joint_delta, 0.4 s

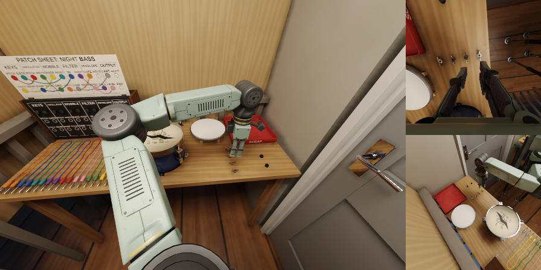R joints -22 109 79 109 69 93 20, 589 -268 124, 0 0 -100, -94 34 0, 26. Torso joints 612. Head -16 39. Camera 238 -24 533, 75 -21 -63, -28 -96 0

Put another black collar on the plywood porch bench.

R338500424528468558526500 T501
